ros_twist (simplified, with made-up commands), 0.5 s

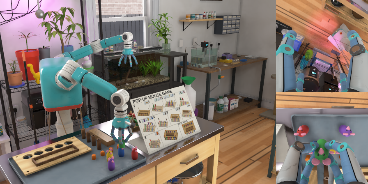R 208 -777 1036, -1 -1 -100, -90 44 0, 24, tips 0 -18 122, 17 0 123, 0 20 122, -21 0 122. L 541 95 1226, 0 0 -100, 0 -100 0, 126, tips 0 73 123, 73 0 123, 0 -73 123, -73 0 123. Base. Camera -111 -1872 1625, 33 90 -29, 94 -35 -2

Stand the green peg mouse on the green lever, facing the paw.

right_twist: {linear: {x: -0.009, y: 0.223, z: 0.038}, angular: {x: 0.01, y: 0.00, z: 0.00}}
right_gripper: {position: 0.009}
right_thumb: {thumb_x: 0.000, thumb_y: 0.005, thumb_z: -0.001}
right_index: {index_x: -0.004, index_y: 0.000, index_z: -0.002}
right_middle: {middle_x: 0.000, middle_y: -0.006, middle_z: -0.002}
right_ring: {ring_x: 0.006, ring_y: 0.000, ring_z: -0.003}
left_twist: {linear: {x: 0.000, y: 0.000, z: 0.000}, angular: {x: 0.00, y: 0.00, z: 0.00}}
left_gripper: {position: 0.126}
left_thumb: {thumb_x: 0.000, thumb_y: 0.000, thumb_z: 0.000}
left_index: {index_x: 0.000, index_y: 0.000, index_z: 0.000}
left_middle: {middle_x: 0.000, middle_y: 0.000, middle_z: 0.000}
left_ring: {ring_x: 0.000, ring_y: 0.000, ring_z: 0.000}
cmd_vel: {linear: {x: 0.000, y: 0.000}, angular: {z: 0.000}}
